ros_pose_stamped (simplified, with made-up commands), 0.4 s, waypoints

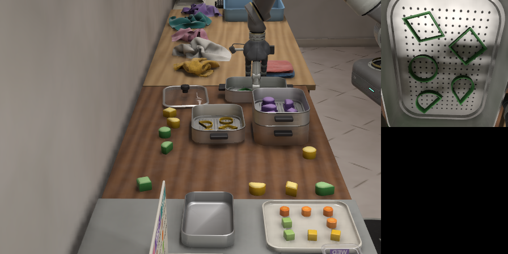R 392 -401 48, 0 0 -100, -26 -97 0, 152, tips 0 -101 171, 30 100 172, 0 99 173, -30 99 173. Base. Camera 972 1703 788, -14 -91 -39, -99 16 -2
pose: {position: {x: 0.3921, y: -0.4008, z: 0.0483}, orientation: {x: 0.992, y: -0.130, z: 0.002, w: 0.002}}
gripper: {position: 0.1523}
thumb: {thumb_x: 0.0000, thumb_y: -0.1006, thumb_z: 0.1708}
index: {index_x: 0.0303, index_y: 0.0996, index_z: 0.1725}
middle: {middle_x: 0.0000, middle_y: 0.0986, middle_z: 0.1729}
ring: {ring_x: -0.0303, ring_y: 0.0986, ring_z: 0.1729}
base: {forward: 0.0000, left: 0.0000, turn_left: 0.000}

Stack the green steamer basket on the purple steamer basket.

pose: {position: {x: 0.3921, y: -0.4007, z: 0.0483}, orientation: {x: 0.992, y: -0.130, z: 0.002, w: 0.002}}
thumb: {thumb_x: 0.0000, thumb_y: -0.0914, thumb_z: 0.1759}
index: {index_x: 0.0303, index_y: 0.0947, index_z: 0.1753}
middle: {middle_x: 0.0000, middle_y: 0.0944, middle_z: 0.1752}
ring: {ring_x: -0.0303, ring_y: 0.0936, ring_z: 0.1752}
